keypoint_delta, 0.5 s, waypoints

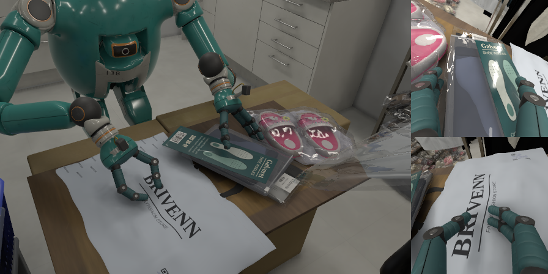R -100 592 565, 66 61 -44, -66 20 -72, 29, tips 0 -24 145, 12 23 147, -12 22 146. L 134 563 735, 41 60 -69, -67 -32 -67, 126, tips 0 75 145, 12 -74 147, -12 -74 147. Camera 618, 3 60 80, 100 -6 0

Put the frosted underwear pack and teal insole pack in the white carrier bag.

R491502492502501505496503499t500500500i500500501m500503502 L476500480499499499499499499m500500500
